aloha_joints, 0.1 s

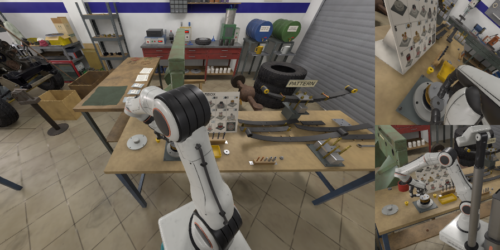R joints -15 21 102 -58 99 107, 543 9 103, 1 2 -100, -40 -92 -2, 15, tips 24 42 154, 25 91 155, 9 64 89, -14 60 80, -31 60 72. Torso joints 508. Base. Camera 17 122 720, 66 -31 -69, -42 -91 0
[-0.254, 0.366, 1.772, -1.010, 1.728, 1.876, 0.11, 0.024, 0.042, 0.154, 0.025, 0.091, 0.155, 0.009, 0.064, 0.089, -0.014, 0.060, 0.080, -0.031, 0.060, 0.072, 0.508, 0.000, 0.000, 0.000]

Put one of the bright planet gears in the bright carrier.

[-0.183, 0.341, 1.812, -1.031, 1.685, 1.861, 0.00, 0.026, 0.058, 0.148, 0.027, 0.076, 0.149, 0.009, 0.063, 0.089, -0.015, 0.060, 0.080, -0.030, 0.059, 0.073, 0.508, 0.000, 0.000, 0.000]
